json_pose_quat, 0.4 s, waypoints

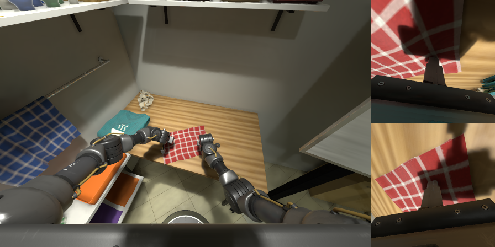R 606 -124 17, 40 -4 -92, -92 -1 -40, 0. L 658 130 18, 49 -5 -87, 31 94 13, 0. Base. Head 0 49. Camera 128 0 807, 66 0 -75, 0 -100 0
{"right": {"position": [0.606, -0.124, 0.017], "rotation": [0.129, -0.692, 0.693, -0.156], "gripper": 0.000}, "left": {"position": [0.658, 0.130, 0.018], "rotation": [0.254, 0.171, 0.952, 0.021], "gripper": 0.000}, "base": [0.000, 0.000, 0.000], "head": [0.000, 0.852]}

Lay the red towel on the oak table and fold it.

{"right": {"position": [0.618, -0.138, 0.016], "rotation": [0.142, -0.751, 0.628, -0.144]}, "left": {"position": [0.623, 0.122, 0.017], "rotation": [0.250, 0.082, 0.964, 0.044]}}
